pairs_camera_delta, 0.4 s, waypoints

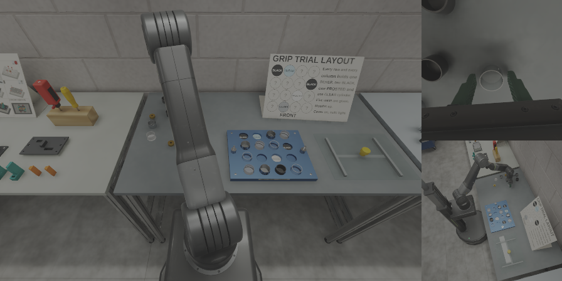R -118 -131 969, 0 66 75, 100 0 0, 52. Base. Head 0 49. Camera 670, 0 -66 -75

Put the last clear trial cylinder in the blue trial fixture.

position x=+0 y=+0 z=+0 rotation rx=+0.4 ry=+0.2 rz=+0.0 grip=-18 | base forward=+0 left=+0 turn_left=+0.0 | head pan=-0.1 tilt=+0.0
